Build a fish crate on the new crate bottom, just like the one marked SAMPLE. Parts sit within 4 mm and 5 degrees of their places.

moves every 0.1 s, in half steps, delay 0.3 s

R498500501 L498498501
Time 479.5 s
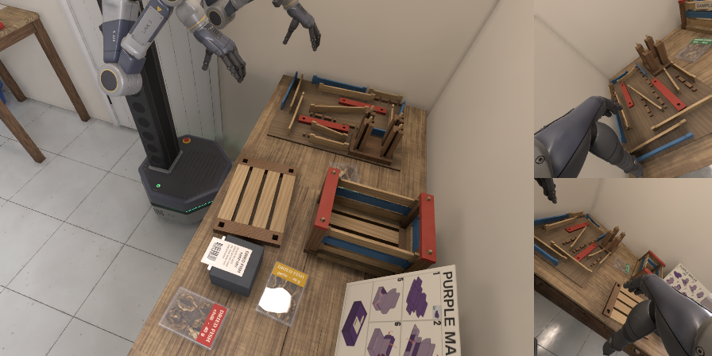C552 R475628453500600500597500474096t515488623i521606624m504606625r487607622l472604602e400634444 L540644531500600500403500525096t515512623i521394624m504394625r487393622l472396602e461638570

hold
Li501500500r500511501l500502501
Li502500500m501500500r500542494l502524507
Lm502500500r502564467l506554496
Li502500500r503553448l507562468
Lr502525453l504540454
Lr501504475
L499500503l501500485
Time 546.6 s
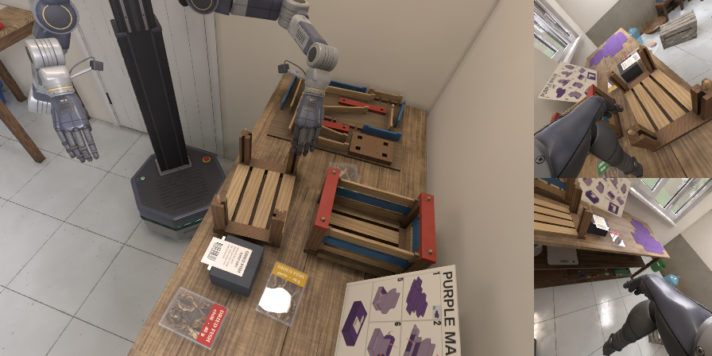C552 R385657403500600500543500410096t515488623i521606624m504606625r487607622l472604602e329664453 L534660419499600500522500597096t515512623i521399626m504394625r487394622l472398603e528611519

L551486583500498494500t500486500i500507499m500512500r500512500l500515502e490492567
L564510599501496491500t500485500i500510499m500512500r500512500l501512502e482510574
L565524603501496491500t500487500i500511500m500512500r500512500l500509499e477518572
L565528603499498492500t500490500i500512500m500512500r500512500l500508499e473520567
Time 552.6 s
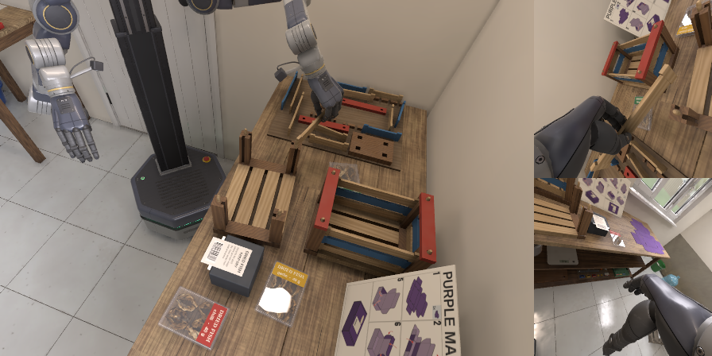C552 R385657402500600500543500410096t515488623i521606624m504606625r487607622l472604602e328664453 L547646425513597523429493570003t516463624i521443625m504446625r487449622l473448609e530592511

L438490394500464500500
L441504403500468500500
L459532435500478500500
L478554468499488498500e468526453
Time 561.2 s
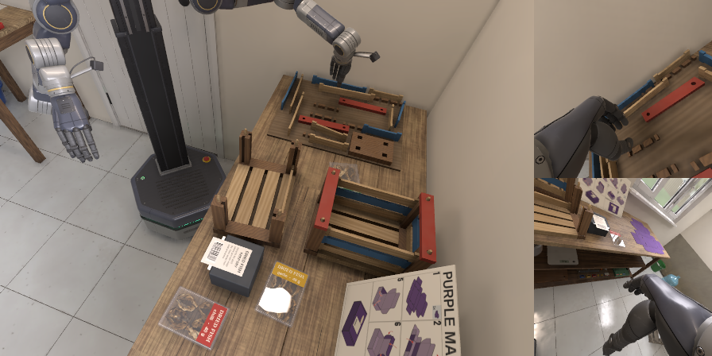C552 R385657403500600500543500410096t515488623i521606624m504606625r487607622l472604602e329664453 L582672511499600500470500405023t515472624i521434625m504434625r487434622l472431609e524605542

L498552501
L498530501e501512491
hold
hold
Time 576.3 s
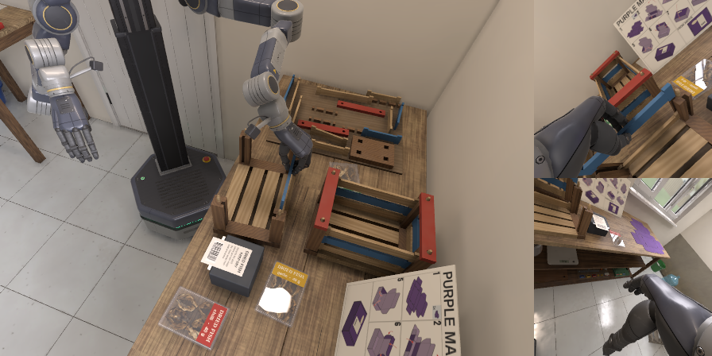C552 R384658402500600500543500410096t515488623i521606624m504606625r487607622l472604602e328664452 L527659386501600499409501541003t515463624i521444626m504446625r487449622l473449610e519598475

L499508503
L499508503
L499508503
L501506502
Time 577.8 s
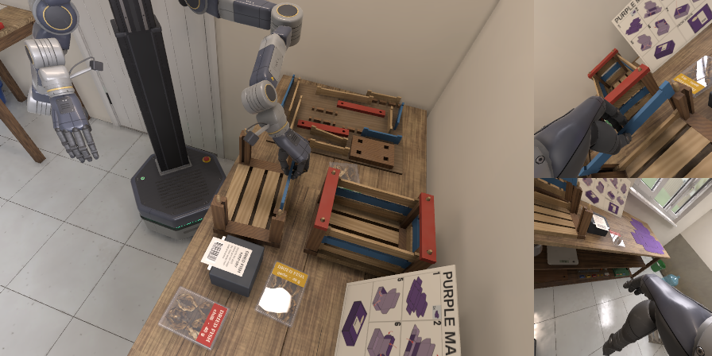C552 R384658402500600500543500410096t515488623i521606624m504606625r487607622l472604602e328664452 L527663387501600499409501541003t515463624i521444626m504446626r488449622l473449610e519600474

L498504501504500499500
L498504501
L498504501504500499500t500484494r500503499
L500504500506500498500
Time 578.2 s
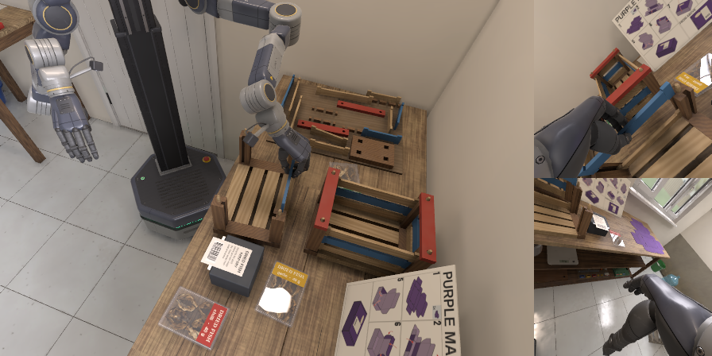C552 R384658402500600500543500410096t515488623i521606624m504606625r487607622l472604602e328664452 L527662386502600503408501540003t515463624i521444626m504446626r488449622l473449610e518600472

hold
hold
hold
hold
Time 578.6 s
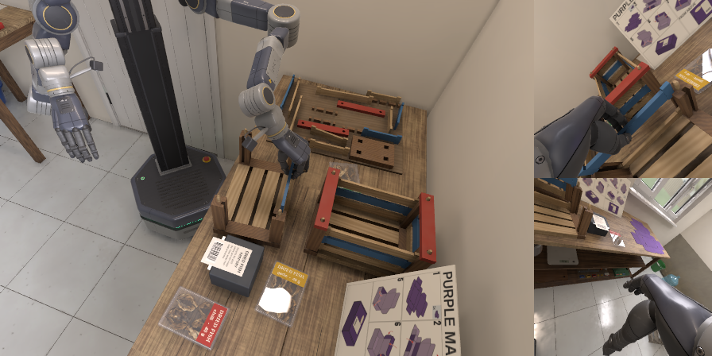C552 R384658402500600500543500410096t515488623i521606624m504606625r487607622l472604602e328664452 L527663386504600507408501540003t515463624i521444626m504446626r487449622l473449610e516600471

hold
L499524503e497508497
L499550503498500501500e495522493
L499568503e493532494
L499572503496500501500
L499560503
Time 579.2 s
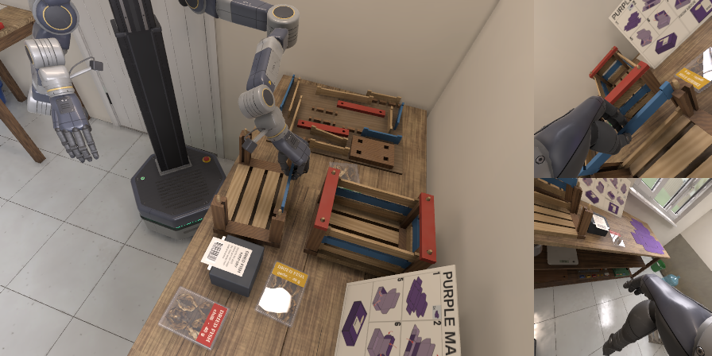C552 R384657403500600500543500410096t515488623i521606624m504606625r487607622l472604602e328664453 L527667386504600507408501540003t515463624i521444626m504446626r487449622l473449610e516602470

L500542504
L499520503
hold
hold
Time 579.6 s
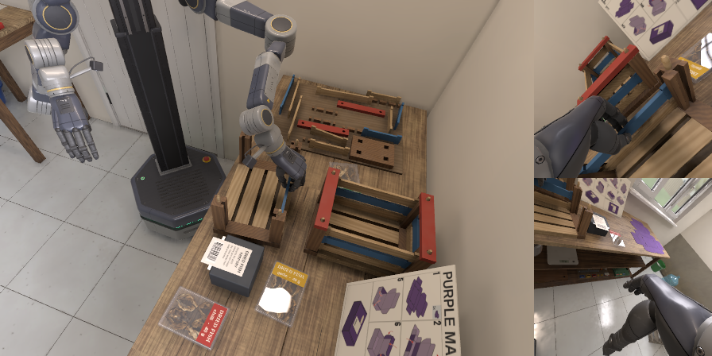C552 R384658402500600500543500410096t515488623i521606624m504606625r487607622l472604602e328664453 L527681386503600505408500540003t515463624i521444626m504446626r487449622l473449610e515609470

hold
Lt500488496i499508497
Lt500496499i500503499m500501500r500501500
Lt500501500i500499500m500499500r500499500l500499500
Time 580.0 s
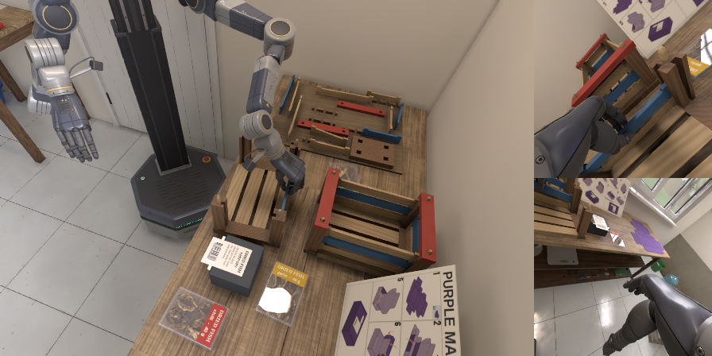C552 R384658402500600500543500410096t515488623i521606624m504606625r487607622l472604602e328664453 L527682386503600505408501540003t515463624i521444626m504446626r487449622l473449610e515610470

Lt500502500i500498500m500498500r500498500l500497500
Lt500503500i500497500m500496500r500496500l500496500
Lt500504500i500496500m500495500r500495500l500495500
Lt500504500i500496500m500494500r500490500l500490500
Lt500502500l499491500
Ll500494500
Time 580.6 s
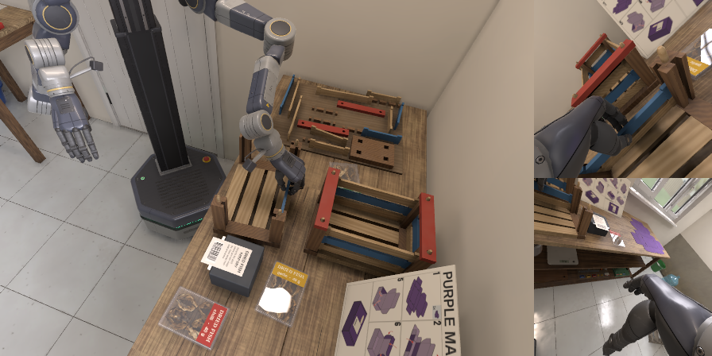C552 R384658402500600500543500410096t515488623i521606624m504606625r487607622l472604602e328664453 L527683386503600505408501540009t515466625i521441626m504443626r487446622l473446609e515610470

Lt500499500l500497500
hold
hold
L499470503
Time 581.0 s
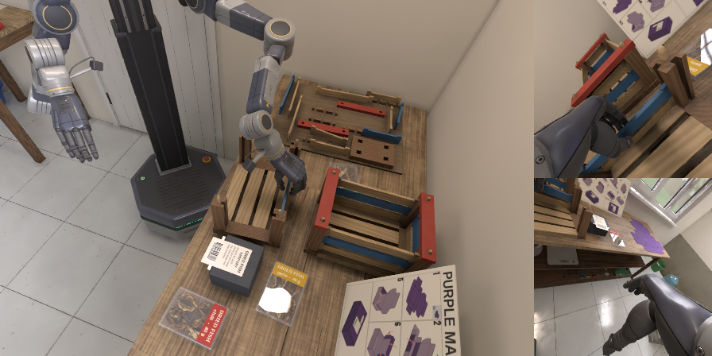C552 R384658402500600500543500410096t515488623i521606624m504606625r487607622l472604602e328664453 L527683386503600505408501540016t515469625i521438626m504438626r487437622l473436609e515610470

L499440503i500501500
L501422502e509460505
L500416504e508452503
L505412513500496500500e510452509
L514416529500490500500e513460521
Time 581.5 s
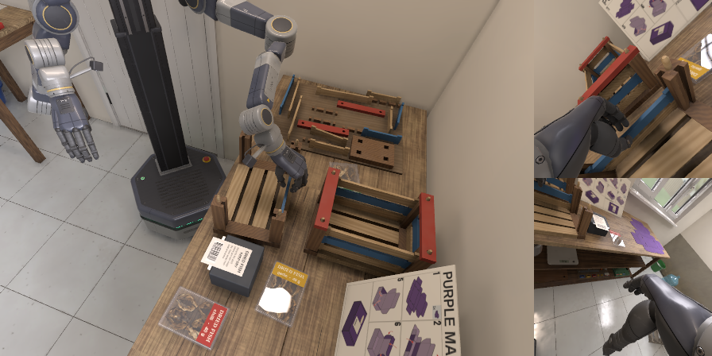C552 R384658402500600500543500410096t515488623i521606624m504606625r487607622l472604602e329664453 L527674386503600505408501540015t515468625i521438626m504438626r487437622l473435609e516604471

L529440562501480502500e525470540
L546466592499472503500t500501500i500499500e533482560
L555486609498466501500e534490573
L557496615500464500500e530492581
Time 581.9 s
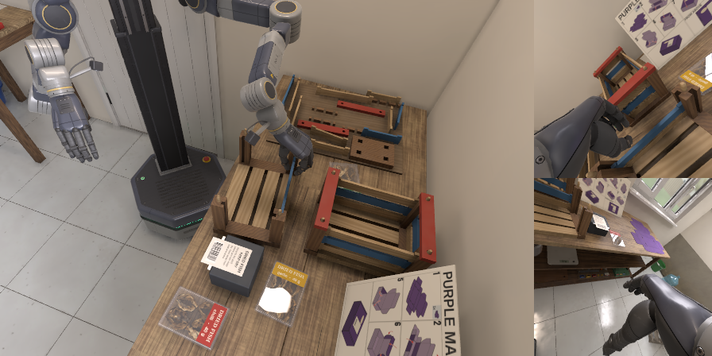C552 R384658402500600500543500410096t515488623i521606624m504606625r487607622l472604602e329664453 L529656391503600505406501535015t515468625i521439626m504438626r487437622l473435609e520595477

L557500615500464500500e524498576
L556500613500464500500e520498581
L556500613500462500500e514500578
L557498615500462500500e509498576
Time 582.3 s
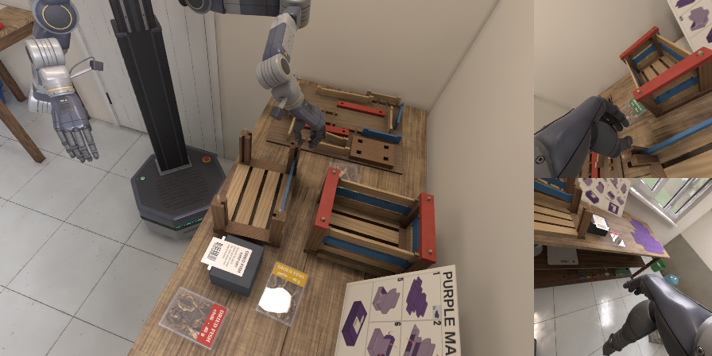C552 R385657403500600500543500410096t515488623i521606624m504606625r487607622l472604602e329664453 L541653414501600504400501510016t515469625i521438626m504438626r487437622l473435609e527593495

L555498616500464500500e504496580
L555498614500464500500m500499500r500499500l500499500e500500580
L555498614500464500500e495498573
L556500613500464500500e492498570
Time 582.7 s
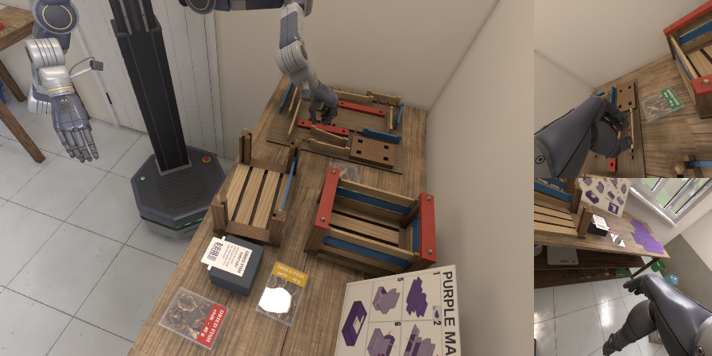C552 R384657403500600500543500410096t515488623i521606624m504606625r487607622l472604602e329664453 L554654439500600503402501482016t515469625i521438626m504438626r487437622l473435609e530593513

L556498613500464500500e488500567
L555498614499464498500t500501500i500499500e486500562
L555498614499464498500e485500554
L555498614499464498500e485498547
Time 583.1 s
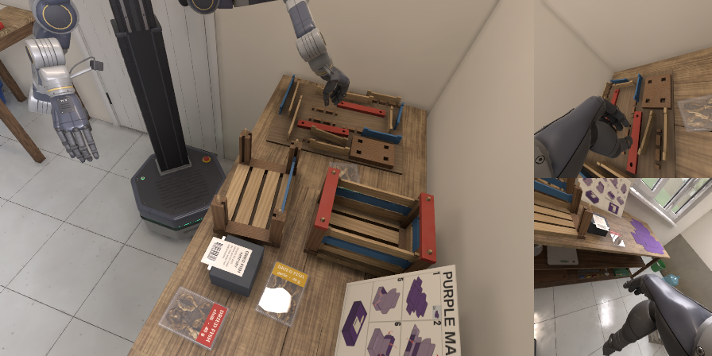C552 R385657403500600500543500410096t515488623i521606624m504606625r487607622l472604602e329664453 L566654464499600503410500456017t515469625i521438626m504437626r487436622l473434610e528593530

L554498612499464498500
L554498612499464498500
L555498614500464500500
L554500612499464498500e492502518
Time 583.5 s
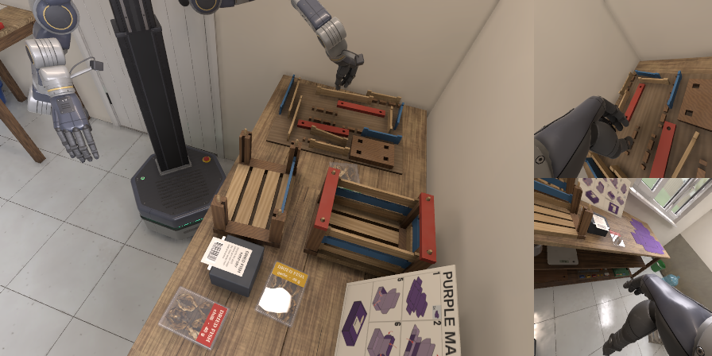C552 R385657403500600500543500410096t515488623i521606624m504606625r487607622l472604602e328664452 L579654489499600501426500433018t515470625i521437626m504437626r487436622l473434610e524593541

L552508606499466498500e496504510
L547520600501468497500e502514499
L536542578501474497500e504526494
L525560552501482497500m500499500r500499500l500499500
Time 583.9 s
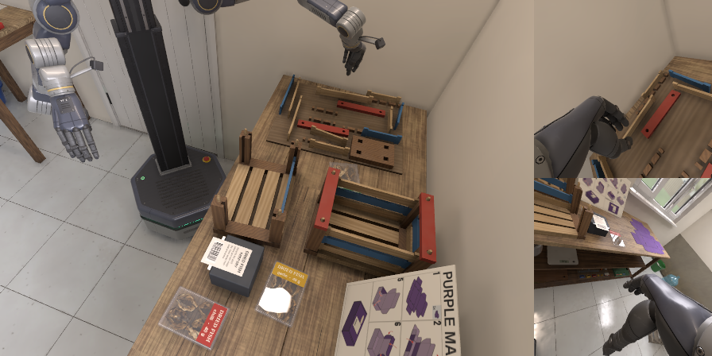C552 R385657403500600500543500410096t515488623i521606624m504606625r487607622l472604602e329664453 L592654514499600500447500415018t515470625i521437626m504437626r487436622l473434610e522594546

L514568529
L503568514500496500500
L500566504
L497564499e502530484
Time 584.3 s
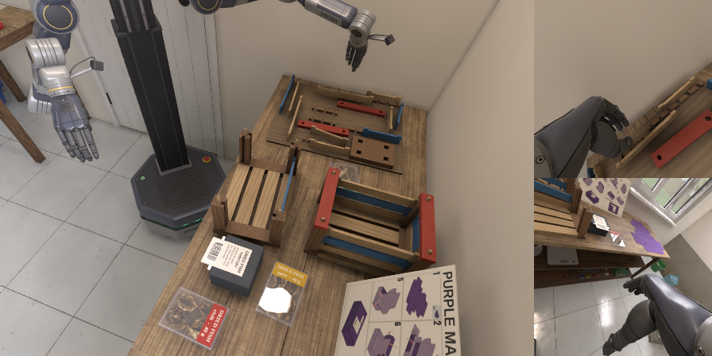C552 R385657403500600500543500410096t515488623i521606624m504606625r487607622l472604602e328664452 L599665529500600500463500407018t515470625i521437626m504437626r487436622l473434610e523602544

L497558499
L497548499
L496528501
hold
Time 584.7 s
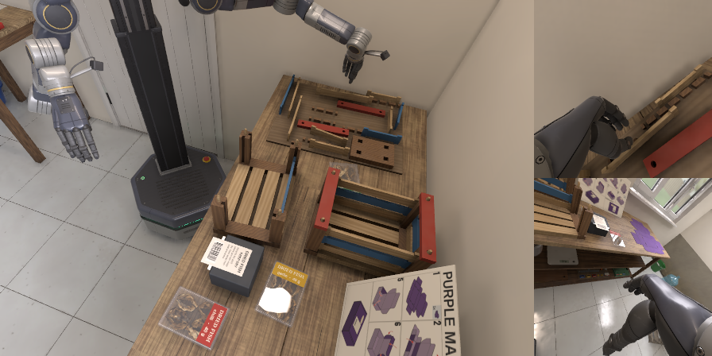C552 R385657403500600500543500410096t515488623i521606624m504606625r487607622l472604602e329664453 L600679530499600500464500407019t515470625i521437626m504436626r487435622l473434610e523609541

hold
hold
hold
hold
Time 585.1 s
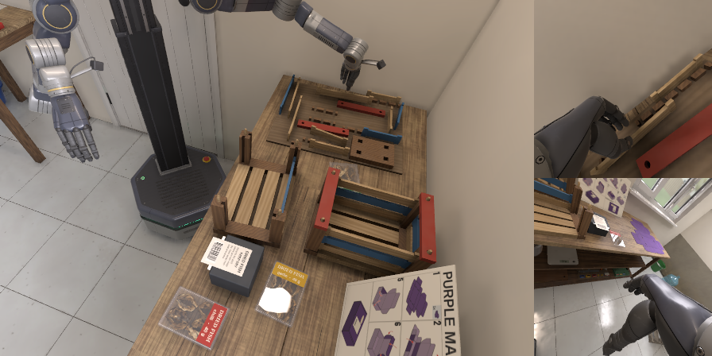C552 R385657403500600500543500410096t515488623i521606624m504606625r487607622l472604602e329664453 L600685530499600500464500407019t515470625i521437626m504436626r487435622l473434610e523611540

hold
hold
L497496499
hold
L497498499
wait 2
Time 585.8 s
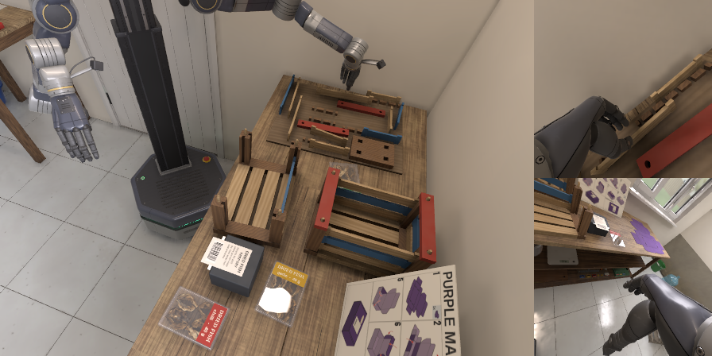C552 R385657403500600500543500410096t515488623i521606624m504606625r487607622l472604602e329664453 L600685530500600500464500407019t515470625i521437626m504436626r487435622l473434610e523611540

L498520501
L498544501
L497552499
L497544499
L496524501501500497500
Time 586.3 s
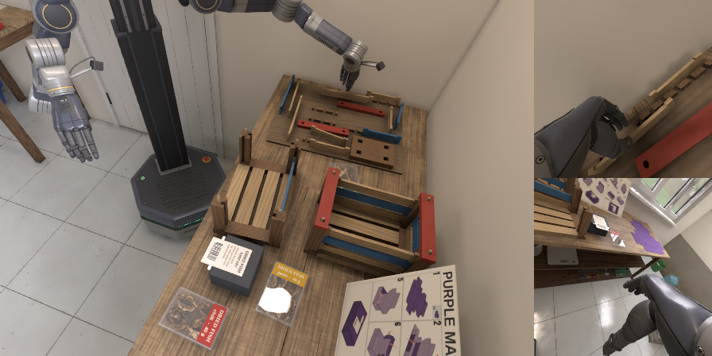C552 R385657403500600500543500410096t515488623i521606624m504606625r487607622l472604602e329664453 L600690530499600500464500407019t515470625i521437626m504436626r487435622l473434610e523614539

hold
hold
Lt500495500i500506500m500506500r500506499l500505500
L498500501t500494500l500506500
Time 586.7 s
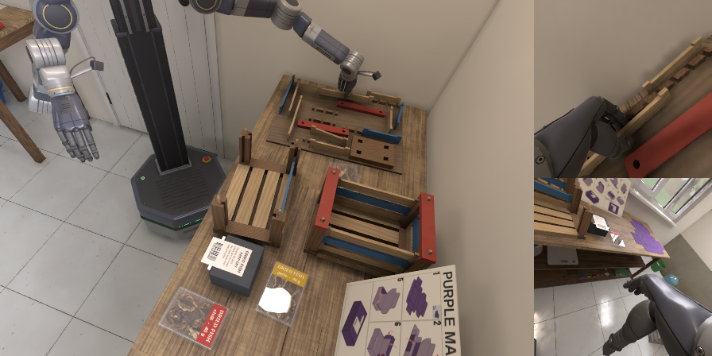C552 R385657403500600500543500410096t515488623i521606624m504606625r487607622l472604602e329664453 L600696529500600501464501407019t515470625i521437626m504436626r487435622l473434610e523618537

Li500507500m500507500r500506500l500506500
Lt500495500i500507499m500507499r500505500l500506500
Lt500495499i500504499m500507499r500505500l500506500
Lt500498499m500501499r500507500l500507500
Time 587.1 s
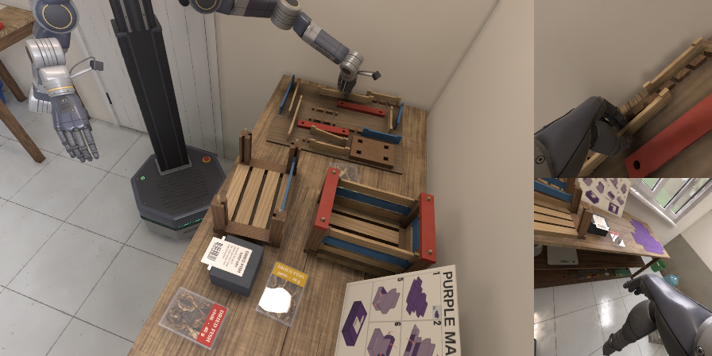C552 R385657403500600500543500410096t515488623i521606624m504606625r487607622l472604602e329664453 L600696530500600501464501407008t515465625i521442626m504442626r487441621l472439610e523618537

Lt501492497i500505498m500501499r500507500l500506500
Lt502485495i499509497m500502498
Lt502481493i499510496m500504498r501503499
Lr501503499
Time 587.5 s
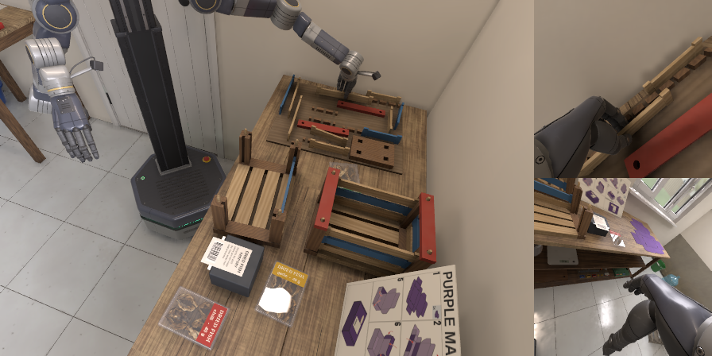C552 R385657403500600500543500410096t515488623i521606624m504606625r487607622l472604602e329664453 L600696530500600501464501407005t515465625i521444626m504445625r487448622l472447610e523618537

Li499511496r501504498
Lr501503499
hold
Lt501484494i500512495
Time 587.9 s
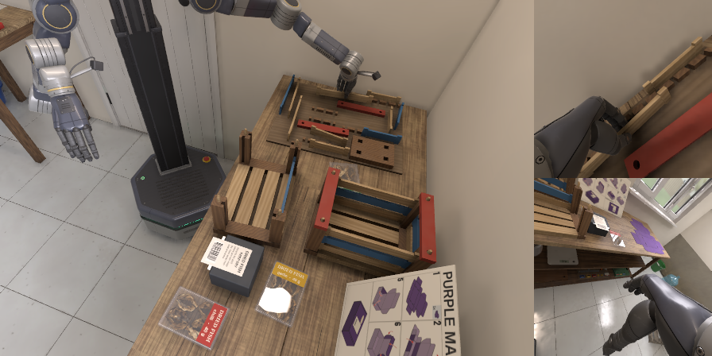C552 R385657403500600500543500410096t515488623i521606624m504606625r487607622l472604602e329664453 L600696530500600501464501407003t515463624i521444626m504446625r487449622l472448610e523618537

hold
L497492499
L497468499500502500500e503478512
L491442495500504500500e502462525
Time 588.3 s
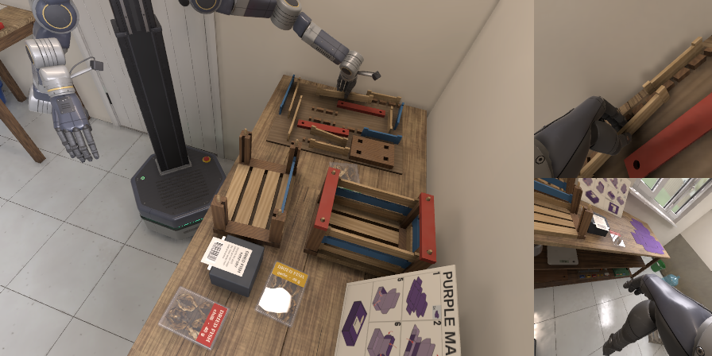C552 R385657403500600500543500410096t515488623i521606624m504606625r487607622l472604602e329664453 L600696530500600501464501407003t515463624i521444626m504446625r488449622l472448610e523618537

L472428479500512500500
L451426459500524500500
L430438440500536500500
L415452424500544500500e481464544
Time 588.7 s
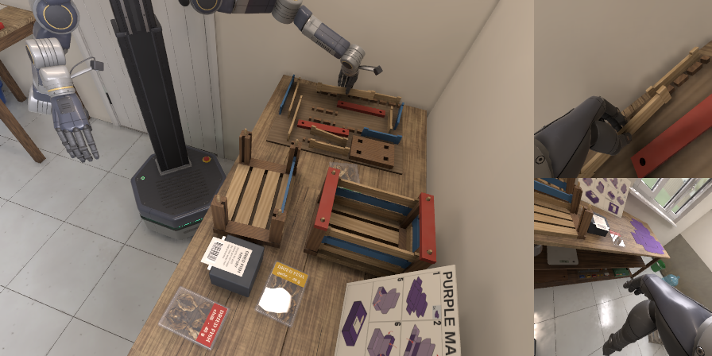C552 R385657403500600500543500410096t515488623i521606624m504606625r487607622l472604602e328664453 L597686527500600501459501409003t516463624i521444626m504446625r488449622l472448610e522611543

L408462416500548500500e484466535
L408464416501550502500e489470522
L408464416501550502500e492474516
L408462416500548500500t500484494i499512496r500504498e497476508
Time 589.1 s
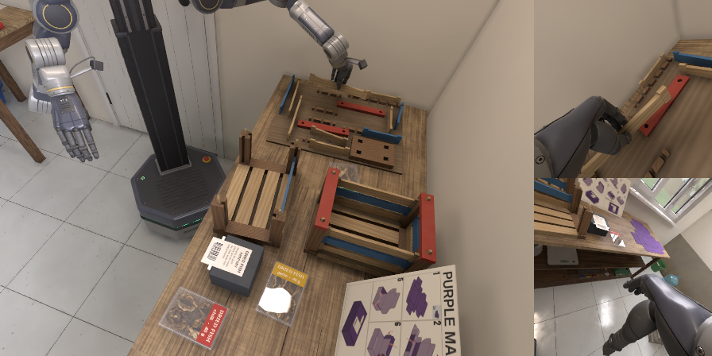C552 R385657403500600500543500410096t515488623i521606624m504606625r487607622l472604602e329664453 L580675512502600501433502425003t516463624i521444626m504446625r488449622l472448610e518603553

L408462416498548501500e501478497
L410462416498550501500e505478491
L408464416500550500500e511482480
L408464416500548500500e518480469
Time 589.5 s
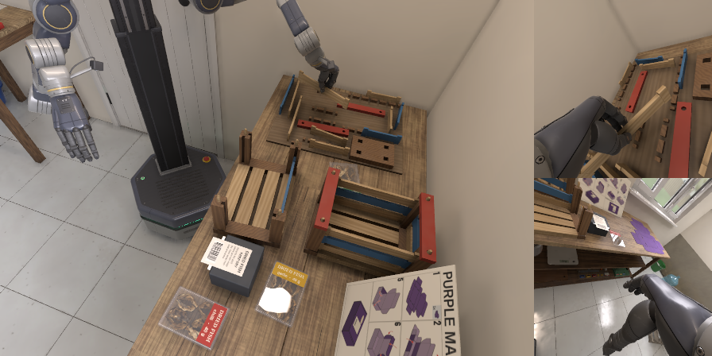C552 R385657403500600500543500410096t515488623i521606624m504606625r487607622l472604602e329664453 L561667493502600501411502455003t515463624i521444626m504446625r487450622l472448610e517597555

L408462416501548502500e521482461
L410462416501548502500e525484455
L409464418500548500500e526484446
L410464420498548501500e523484439
